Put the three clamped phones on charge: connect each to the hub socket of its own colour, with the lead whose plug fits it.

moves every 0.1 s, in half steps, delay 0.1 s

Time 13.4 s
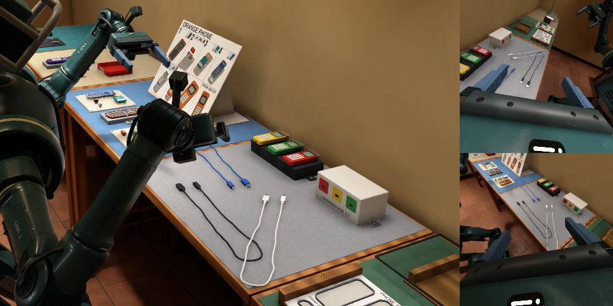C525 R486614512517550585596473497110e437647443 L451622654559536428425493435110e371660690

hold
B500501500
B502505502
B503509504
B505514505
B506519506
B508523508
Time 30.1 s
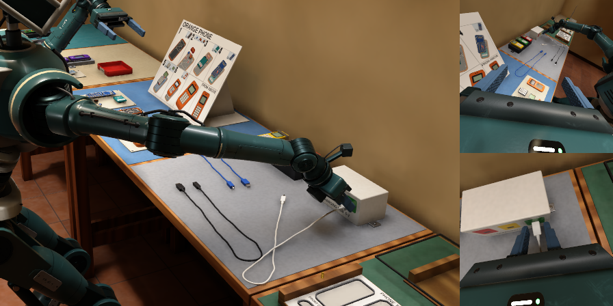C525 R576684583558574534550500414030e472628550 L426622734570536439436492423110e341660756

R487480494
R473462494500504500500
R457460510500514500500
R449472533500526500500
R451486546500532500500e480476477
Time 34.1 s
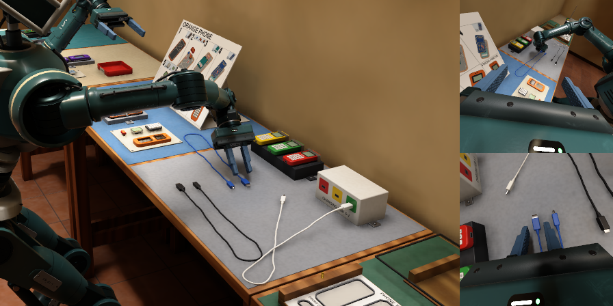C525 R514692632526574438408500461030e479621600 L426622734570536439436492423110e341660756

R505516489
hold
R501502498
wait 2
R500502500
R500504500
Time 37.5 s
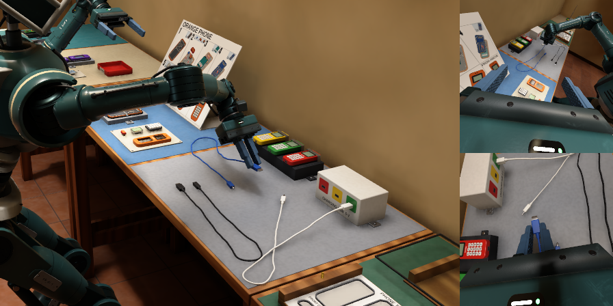C525 R523678617545574450426500433015e478611574 L426622734570536438436492423110e341660756

R532502441500462500500e481518403
R531502443500462500500e475530399
R532502441500462500500e468536401
R532500441500460500500
R532502441498460499500
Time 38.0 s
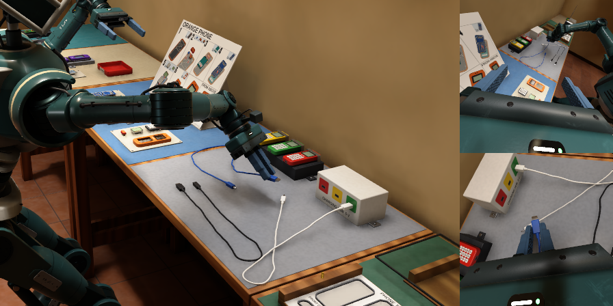C525 R532678601560574470454500411015e470618548 L426622734570536438436492423110e341660756

R531502443498462501500
R529502442499462502500
R529502442500460500500
R528500441500460500500
R528502441499462502500
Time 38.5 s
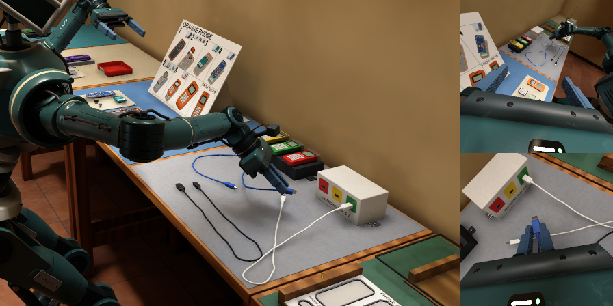C525 R541678585567574493490500401015e456626529 L426622734570536438436492423110e341660756

R529502442499462502500
R535502458498460499500
R543500481498460499500
R544500513498460499500
R541502545500460500500
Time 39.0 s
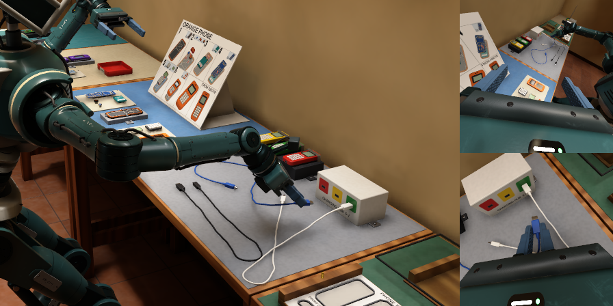C525 R551678575565574517526500403015e453628526 L426622734570536439436492423110e341660756

R538510561500464500500
R544520563498470499500
R543526552498480499500
R537526536
R524518519500498500500
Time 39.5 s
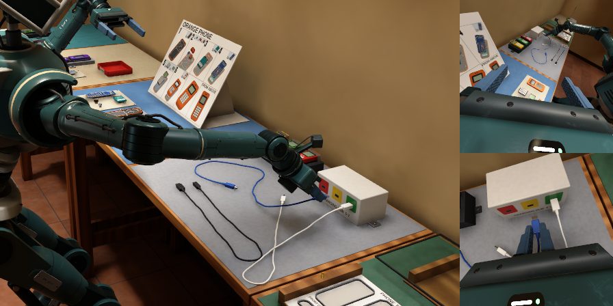C525 R562683590558574534550500413015e465625539 L426622734570536439436492423110e341660756

hold
hold
hold
R500500500
hold
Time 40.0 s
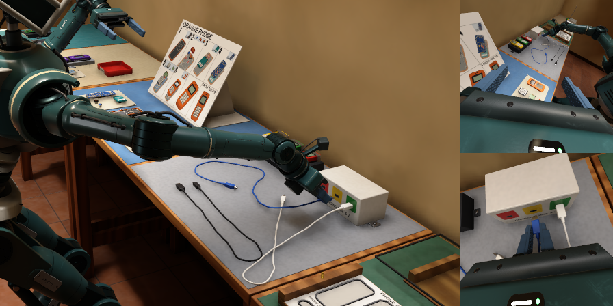C525 R564684591558574534550500413015e466625541 L426622734570536439436492423110e341660756

R507500504
R512500508
R514500508
R513500506
R511500505
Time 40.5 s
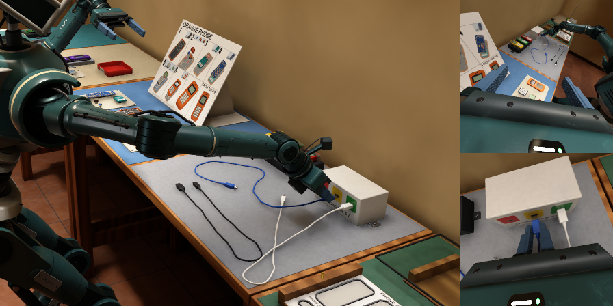C525 R567684593558574534550500414015e468626544 L426622734570536439436492423110e341660756

R510502507
hold
hold
R506502502501500498500
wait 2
R511500505
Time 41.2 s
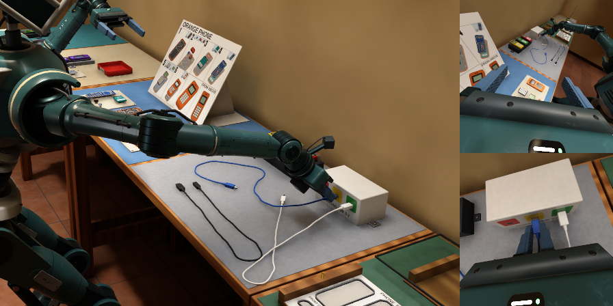C525 R567684593558574534550500414015e469626545 L426622734570536439436493423110e341660756

R516500509
R521500512501500498500
R525500514
hold
hold
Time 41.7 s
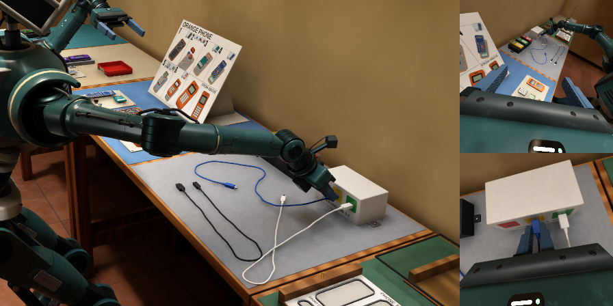C525 R569684594557575534551501414015e471626547 L426621734570536438436493423110e341660756

hold
R507500504
R500500500
R498500499
R498500499
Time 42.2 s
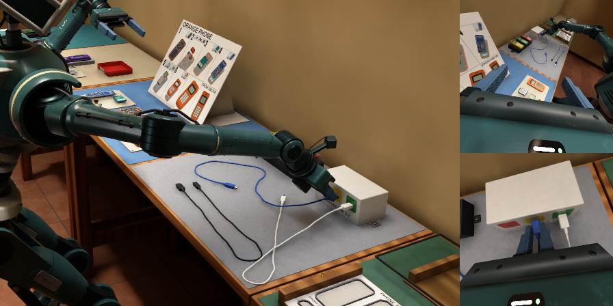C525 R569684594558574534550500414015e470626546 L426622734570536439437492423110e341660756

hold
hold
R498500499500500500515
hold
hold
hold
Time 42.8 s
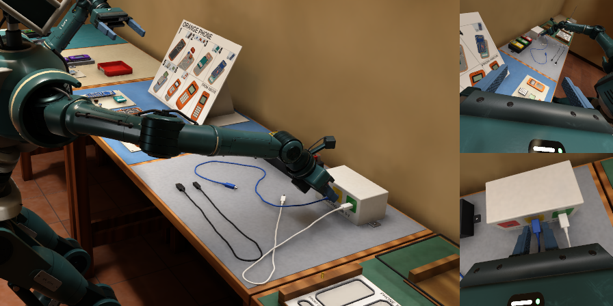C525 R568684594559574534550500414030e469626545 L426622734570536439436493423110e341660756

hold
hold
R492488498
R479470492
R459460496500506500500
R437466515502518501500
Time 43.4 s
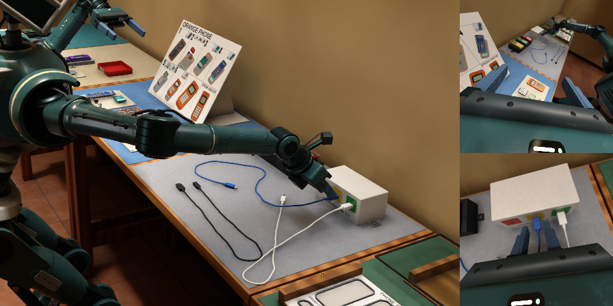C525 R565680593559574534550500413030e468625543 L426622734570536439436492423110e341660756

R424480532499528502500
R424494540499534502500
R427502543500538500500
R426502545502540499500
R426500547502540499500
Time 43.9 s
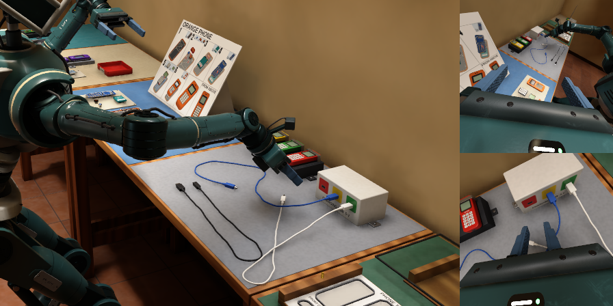C525 R543677603566574513520500402030e463622536 L426622734570536438436492423110e341660756

R424502547502538501500
R424504547502538501500
R424502545500538500500
R422504546499540502500
R422502546502540501500
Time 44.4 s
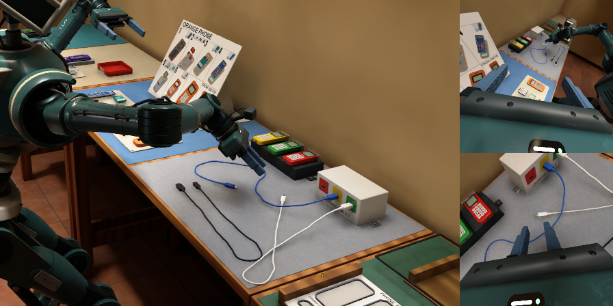C525 R524677614567574492488500401030e469620545 L426622734570536439436492423110e341660756

R422504546502538501500e535482585
R423506544502538501500e531476594
R423514542500536500500e526484597
R427522541500534500500e521498592
R439528536501526502500
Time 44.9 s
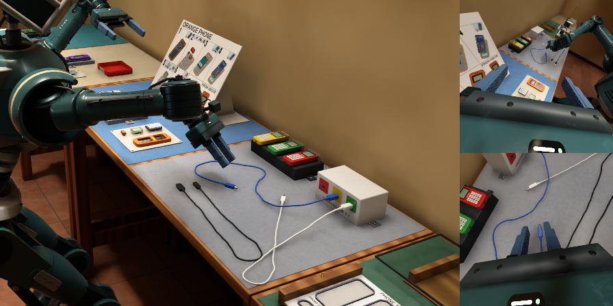C525 R501680627559574468452500412030e479615574 L426622734570536439436492423110e341660756

R454532530501516502500
R472526519
R488512507500502500500
hold
hold
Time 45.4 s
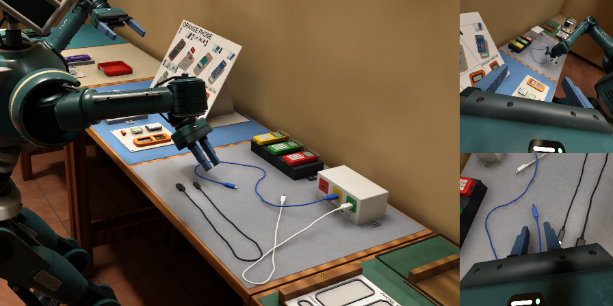C525 R494685631556575464446500416030e480618582 L426622734570536439436493423110e341660756

hold
R515510492
R530520482500498500500
R536528475500496500500
R538528476500494500500
R533528479
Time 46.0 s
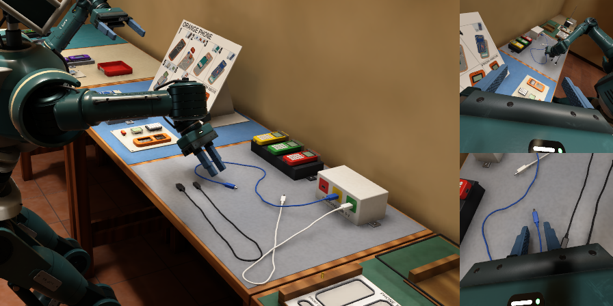C525 R500690627556575465447500415030e480621577 L426622734570536439436492423110e341660756

R526526483
R518522489
R512516493
R507508498
hold
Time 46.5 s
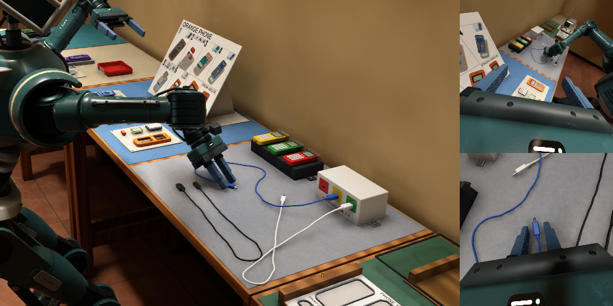C525 R505695624557575466448500414030e480623574 L426622734570536439436493423110e341660756

hold
R502506499500500500470
hold
hold
hold
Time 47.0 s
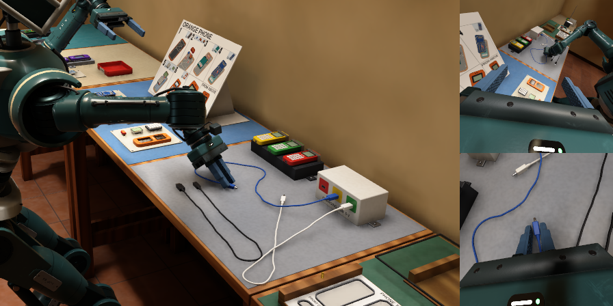C525 R505695624557575466448500414012e480623574 L426622734570536439436492423110e341660756

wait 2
R502502499
R503482505500498500500
R503458511500494500500
R502442521500484500500e495466490
R502444528500472500500e493466490
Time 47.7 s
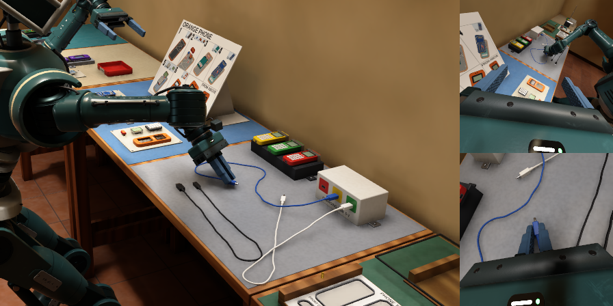C525 R506689625558575468452500412011e479619573 L426622734570536439436492423110e341660756

R503452534500466500500e493470490
R504460543500464500500
R504472551500464500500
R504482557500464500500
R505492562500464500500
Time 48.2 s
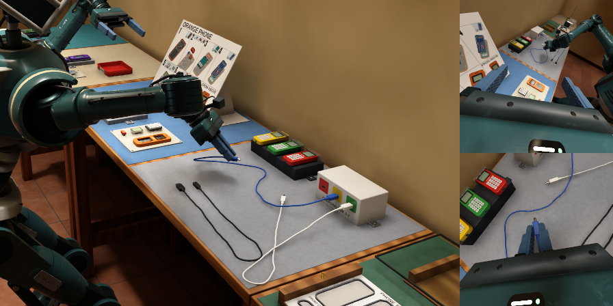C525 R507678637565575488482500402011e478614573 L426622734570536439436492423110e341660756

R504498564500464500500
R502502563500462500500
R503500561500462500500
R503500561500464500500
R505502562500464500500e501496517
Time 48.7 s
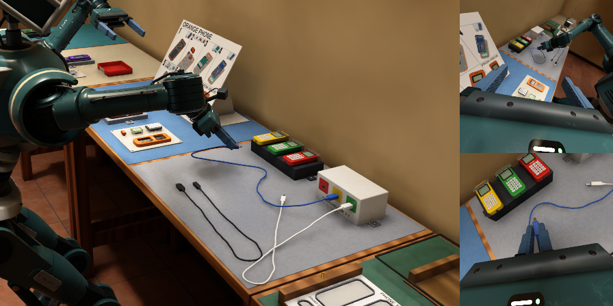C525 R507678652566575509513500401011e479614576 L426622734570536439436492423110e341660756

R510506559500464500500
R515510556500464500500
R523518550500468500500
R527524541500474500500
R529524529500484500500
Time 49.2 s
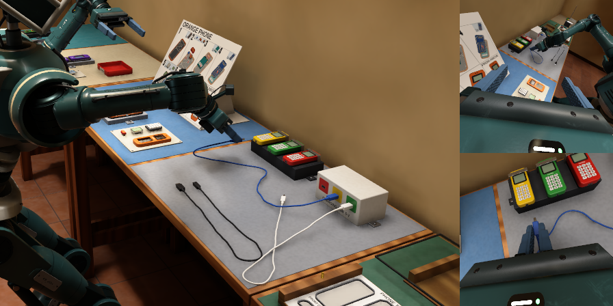C525 R512681669559575531546500411011e480616581 L426622734570536439436492423110e341660756

R528520519
R518512509
R505504504500500500500
hold
hold
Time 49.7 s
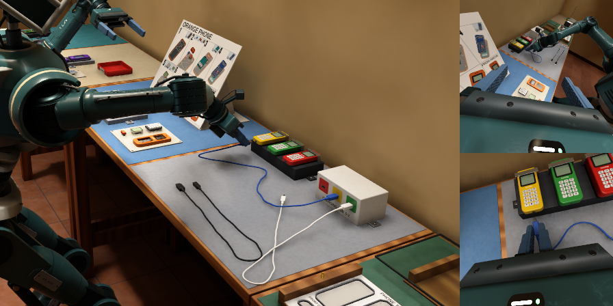C525 R516684673557575533550500414011e480618583 L426622734570536439436492423110e341660756

R507502504
R512504508
R514502508
R513500506
R511500505
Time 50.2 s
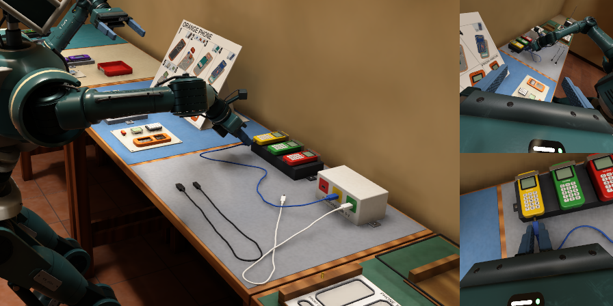C525 R519685674557575533550500414011e480619585 L426622734570536439436492423110e341660756

R510500507
hold
hold
R504500501
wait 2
R509500505e498492506
R514498508e499496510
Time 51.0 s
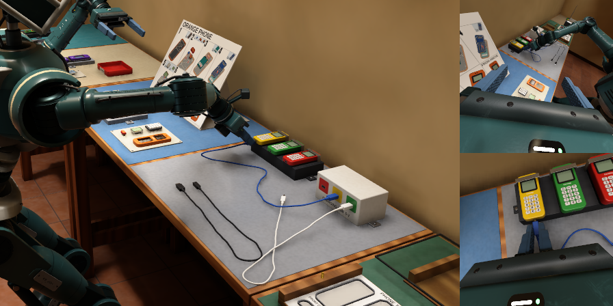C525 R520685675557575533550500414011e480618586 L426622734570536439436493423110e341660756

R516498509e500500508
R518498509
R514498508
hold
hold
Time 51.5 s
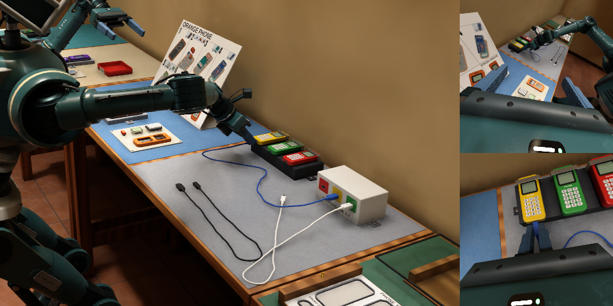C525 R521685675556576533550500414011e480618587 L426621734570536439436493423110e341660756

R505498504
R498498499
R496498499
R496498499
hold
hold
